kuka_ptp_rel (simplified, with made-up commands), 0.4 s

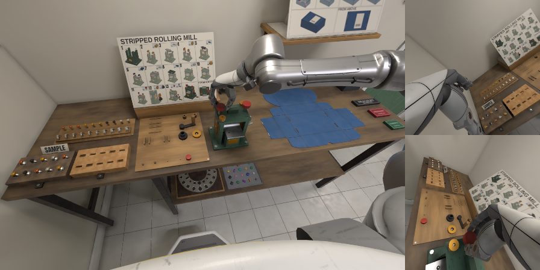R joints 73 72 -73 130 70 -50 32, 571 -152 200, -1 -1 -100, 65 76 -2, 25, tips 15 29 134, 26 71 135, 7 70 135, -11 47 60. L joints -1 90 47 122 95 -98 32, 435 517 444, 0 0 -100, -100 0 0, 104, tips 9 10 133, 25 -112 135, 6 -113 135, -11 -113 131. Torso joints 713. Base. Head -9 51. Camera 129 -10 597, 61 -10 -78, -16 -99 0

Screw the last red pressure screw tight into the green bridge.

R: PTP_REL {A1 -0.52, A2 -9.71, A3 0.05, A4 4.86, A5 -18.00, A6 -34.56, A7 52.56}
R: GRIP(10.3)
L: PTP_REL {A1 -0.06, A2 -0.13, A3 -0.04, A4 0.03, A5 -0.11, A6 0.04, A7 -0.07}
SET_torso({t1 0.8})
